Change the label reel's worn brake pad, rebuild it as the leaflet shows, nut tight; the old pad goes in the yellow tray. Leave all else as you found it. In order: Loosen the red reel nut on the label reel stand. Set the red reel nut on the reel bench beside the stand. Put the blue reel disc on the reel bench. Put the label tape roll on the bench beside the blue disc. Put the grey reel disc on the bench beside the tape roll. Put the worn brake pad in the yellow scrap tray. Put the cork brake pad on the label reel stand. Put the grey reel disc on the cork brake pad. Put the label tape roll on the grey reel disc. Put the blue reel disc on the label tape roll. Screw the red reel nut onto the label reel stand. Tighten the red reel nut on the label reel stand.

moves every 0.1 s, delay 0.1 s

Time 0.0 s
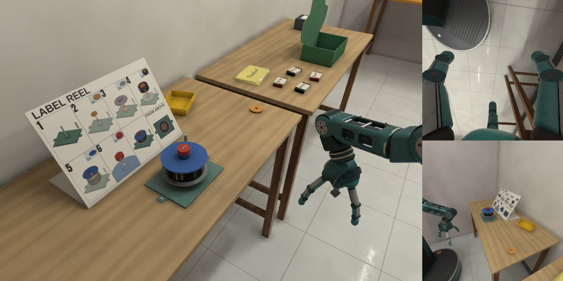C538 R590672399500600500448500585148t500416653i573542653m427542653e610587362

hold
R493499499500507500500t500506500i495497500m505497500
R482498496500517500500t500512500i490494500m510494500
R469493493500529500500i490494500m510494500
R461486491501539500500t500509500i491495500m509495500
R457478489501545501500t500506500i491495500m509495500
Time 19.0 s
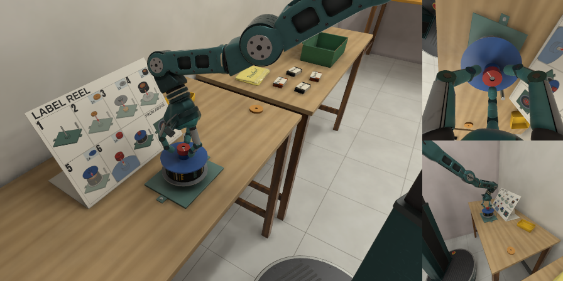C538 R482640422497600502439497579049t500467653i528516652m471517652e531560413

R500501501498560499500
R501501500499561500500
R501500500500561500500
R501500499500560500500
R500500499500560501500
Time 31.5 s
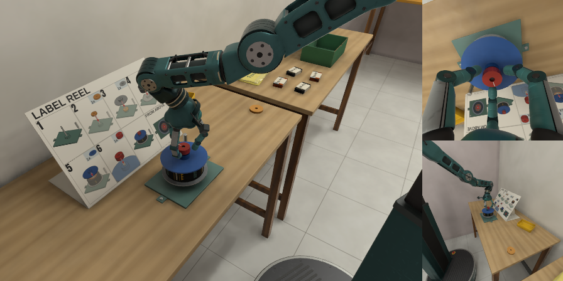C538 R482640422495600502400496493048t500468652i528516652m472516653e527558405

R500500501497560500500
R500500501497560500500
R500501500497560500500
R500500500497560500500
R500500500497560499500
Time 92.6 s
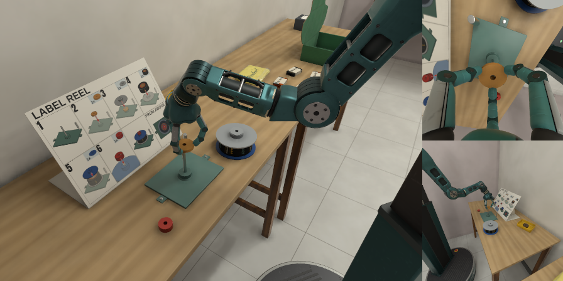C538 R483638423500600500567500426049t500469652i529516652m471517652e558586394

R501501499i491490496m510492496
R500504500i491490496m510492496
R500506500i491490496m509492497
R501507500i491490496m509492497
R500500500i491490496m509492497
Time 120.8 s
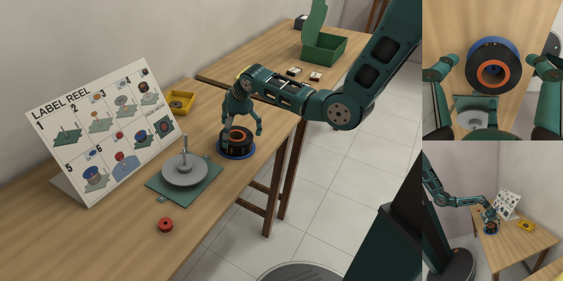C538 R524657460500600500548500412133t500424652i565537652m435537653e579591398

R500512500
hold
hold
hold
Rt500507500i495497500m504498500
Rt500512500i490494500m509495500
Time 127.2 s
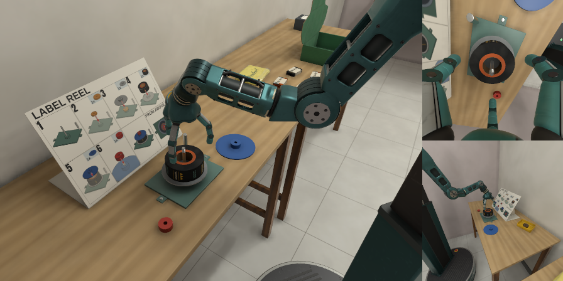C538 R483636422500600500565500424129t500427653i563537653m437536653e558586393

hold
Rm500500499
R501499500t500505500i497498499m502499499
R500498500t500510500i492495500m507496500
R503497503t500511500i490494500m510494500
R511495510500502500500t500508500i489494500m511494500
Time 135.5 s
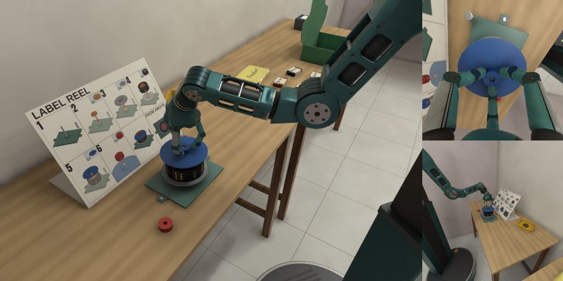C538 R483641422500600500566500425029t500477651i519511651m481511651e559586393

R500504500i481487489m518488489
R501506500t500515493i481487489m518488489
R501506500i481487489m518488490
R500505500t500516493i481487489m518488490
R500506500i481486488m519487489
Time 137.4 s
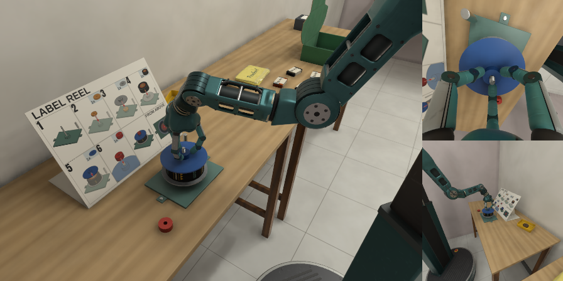C538 R483643422500600500565500424034t500474652i522513652m479512652e558586393

R496492479t500493500
R493502466500499499500t500496500
R490508456500498499500m498501501
R489512452499498500500
R489515451499498500500i501501501
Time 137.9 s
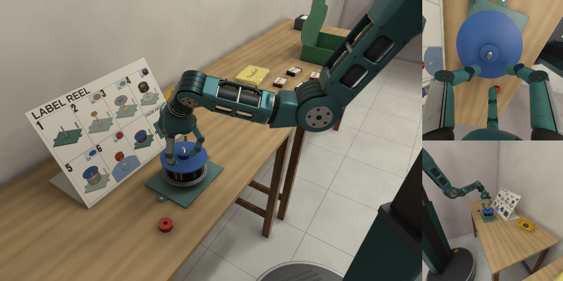C538 R480639409500600501566500425053t500465652i530517652m470517652e557586389

R490517452500498500500
R490520453500498500500
R490524455499498501500
R491527460499498500500
R493529469
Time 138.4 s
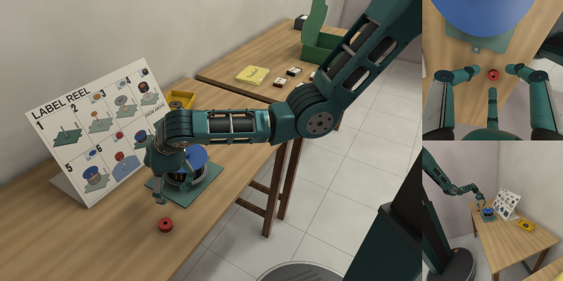C538 R474649385500600500569500428054t500465652i531518653m469518653e551583380

R495528479
R498521490
R500512497
R501505500
hold
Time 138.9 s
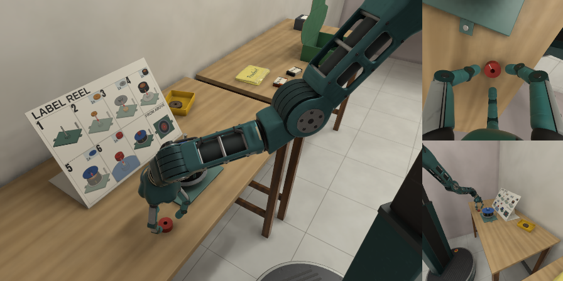C538 R472661375501600500570499428054t500465652i531518653m469518653e544578375

hold
R500503500500496501500
R499508501500492501500
R500514501
R500517501500497500500
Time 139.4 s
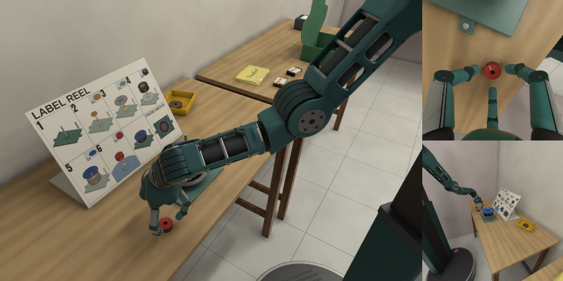C538 R472662375500600500574500432054t500465652i531518653m469518653e545578375

R500513500
hold
hold
hold
hold
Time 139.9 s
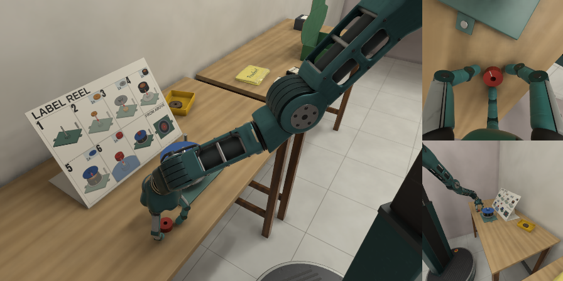C538 R472667375500600500575500434054t500465652i531518653m469518653e541576375

hold
Rt500504501i494497500m505497500
Rt500510501i490494500m510494500
Rt500503500i498499499m502499499
Rt500508497i489494496m510494496
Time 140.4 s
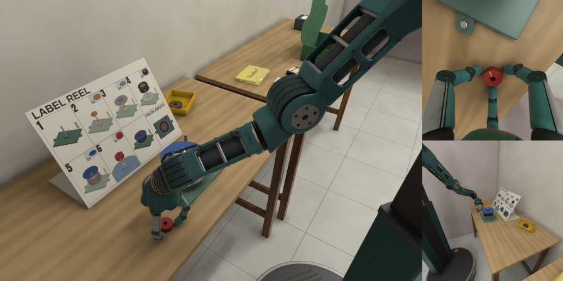C538 R472667375500600500575500434046t500469653i527516653m473516653e541576375

Rt500503500i497498500m502499500
Rt500506499i493496498m506496498
Rt500513495i485491493m515491493
Rt500521490i474485484m526485485
R500498500t500521489i474485484m526485484
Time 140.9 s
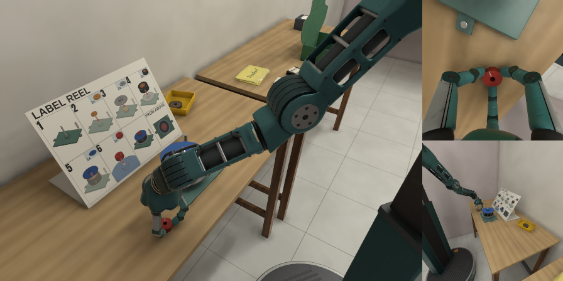C538 R472667375500600500575500434032t500475652i521512651m479512651e541576375

R500494500t500520490
R501484504m526485484
R502471510500501500500
R505462519500502500500i475486484
R507460529500502500500
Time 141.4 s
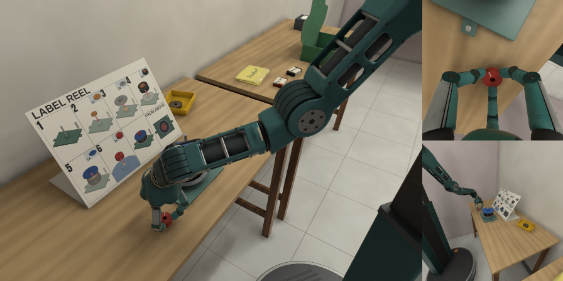C538 R472661377500600500575500434030t500477651i519511651m479512651e547580377

R509463538500503499500
R509466544500504499500
R510470547500504500500
R510473549500503500500
R511476549501504499500
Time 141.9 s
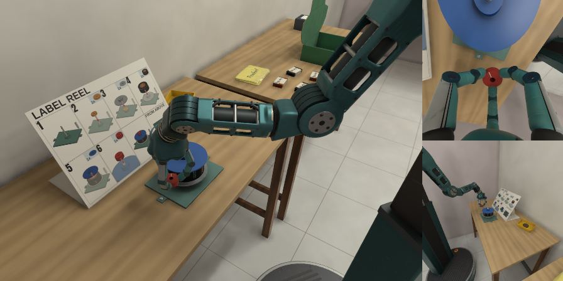C538 R477641399499600499571500429030t500477651i519511651m479512651e557585386

R510479549501504499500
R510484545500504500500
R508493536500503500500
R505501524
R502507510
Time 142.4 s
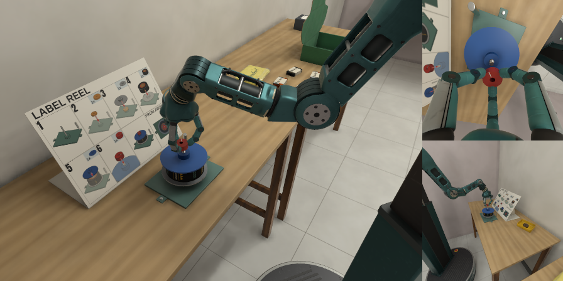C538 R482633419499600499567500425030t500477651i519511651m479512651e558586392

R500508502i474487484m527485483
Ri474487484
R500502500i474487484
Ri474487484
Ri474487484
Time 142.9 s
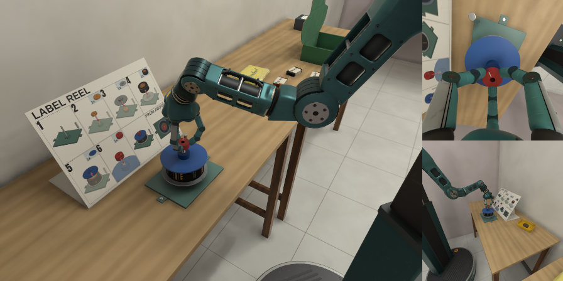C538 R482636422500600500566500425030t500477651i519511651m479512651e558586393

Ri474487484
Ri474487484
R501500500i474487484
R501501501i474487484
R501503501i474487484
R500505500i474488484
R500506500i474488484m527485483
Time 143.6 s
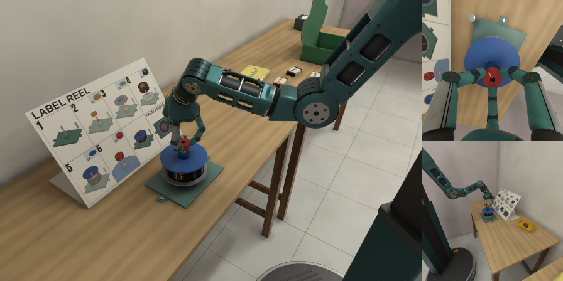C538 R483637422500600500566500425030t500477651i519511651m479512651e558586393

R500506500i474488484m527485483
R500506500i474488484m527485483
R500506500i474488484m527485483
Ri474488484m527485483
Ri474488484m527485483
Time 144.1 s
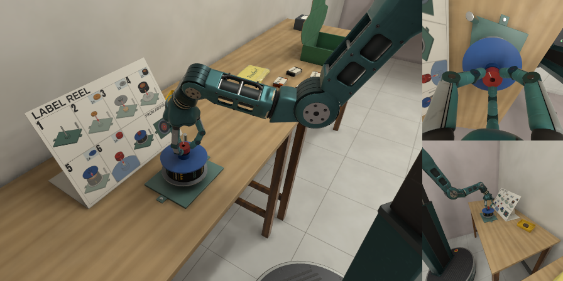C538 R482640422500600500566500425030t500477651i519511651m479512651e558586393

Ri474488484m527485483
Ri474488484m527485483
Rt500517492i476490487m524487486
R500500500500502500500t500514494i480492490m521489489
R499500499500503500500t500512495i483494492m518491491
R499500499500504500500t500510496i485495494m516492493
R500500499500508500500t500509497i486496495m514493494
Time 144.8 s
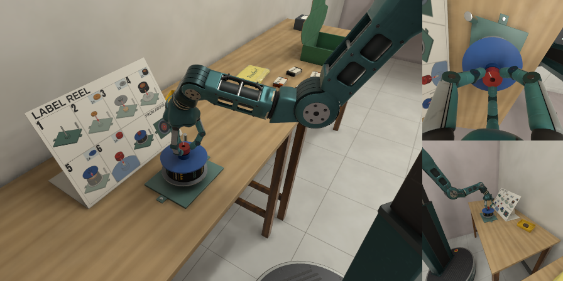C538 R482640422500600500564500423030t500476651i520511651m479512651e558586393

R500500499500527499500t500508497i487497495m513494494
R500501499500546499500t500507497i488497495m512494495
R499501499500557500500i489498495m512494495
R499501499500559500500i489498495m511495495
R499501500500559500500t500507498i489498496m511495495
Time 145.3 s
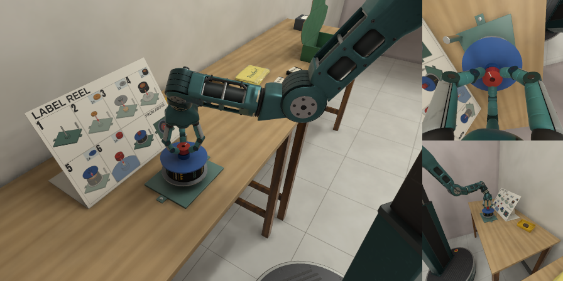C538 R482640422499600500504500400031t500476651i520512651m479512651e550582393

R499500500500559500500i490498496m511495495
R499500500500559501500t500506498i490498497m511495496
R499500500500559501500i490498497m511495496
R499500500499559502500i490498497m511495496
R499501500498559502500i490498496m511495495
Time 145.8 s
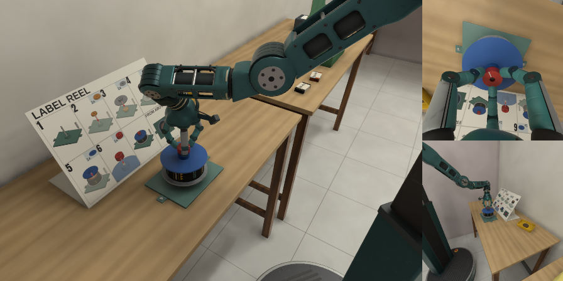C538 R482640422498600502416499446032t500475651i520512651m479512651e533568397

R500501500498559503500i490498497m511495495
R500500501497559502500i490499497m511495495
R499500501497559502500i490499497m511495495
R499501501496559501500i490498496m511495495
R500501501497559501500i490498496m511495495
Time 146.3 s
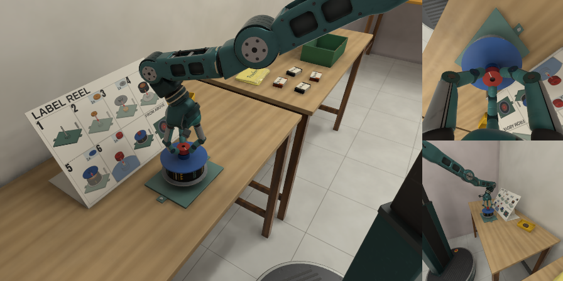C538 R482640422496600503410495544032t500476651i520512651m479512651e526558407

R500501501497560500500i490498496m511495495
R500501501497560500500i490498496m511495495
R500501501497559500500i490498496m511495495
R500501501498559500500i490499496m511495495
R500501500499560500500i490499496m511495495
